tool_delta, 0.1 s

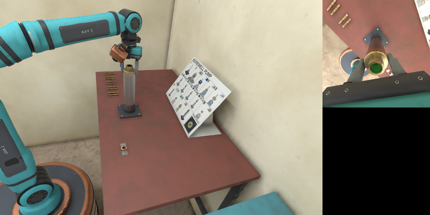R -117 375 804, 0 100 0, 99 0 -11, 58. Camera 624, 6 58 81, 99 -11 0

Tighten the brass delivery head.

R500500500500500505492
